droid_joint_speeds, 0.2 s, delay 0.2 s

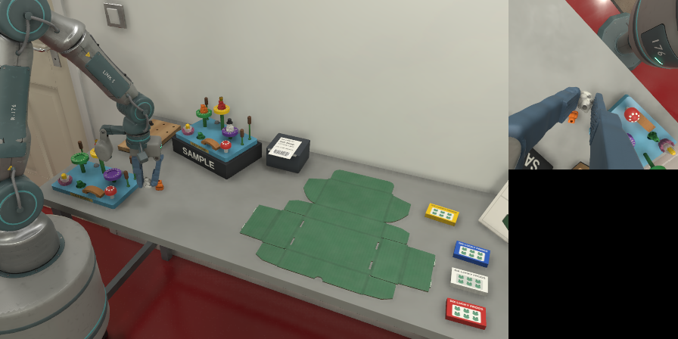R joints 15 14 134 4 34 -48, 379 -85 97, -3 5 -100, -48 88 6, 23. Torso joints 134. Base. Camera -438 -874 901, 73 37 -57, 45 -89 -1

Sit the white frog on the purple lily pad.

[-0.31, -0.03, -0.06, -0.02, 0.12, -0.39, 0.80, 0.000, 0.000, 0.000, 0.00]
